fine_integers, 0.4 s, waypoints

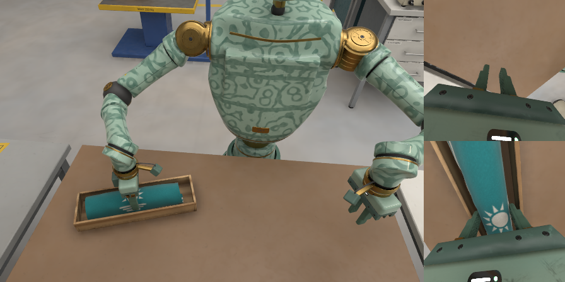R 444 -373 849, 1 1 -100, 95 31 1, 62. L 494 242 967, -1 -1 -100, -92 -38 1, 24. Base. Camera 935 -71 1627, -70 -9 -71, -13 99 0
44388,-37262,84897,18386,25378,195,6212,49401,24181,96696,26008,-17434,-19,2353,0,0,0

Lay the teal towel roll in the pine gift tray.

44335,-37300,84309,18391,25385,189,7712,49474,24130,96690,26006,-17436,-35,2353,0,-6,0
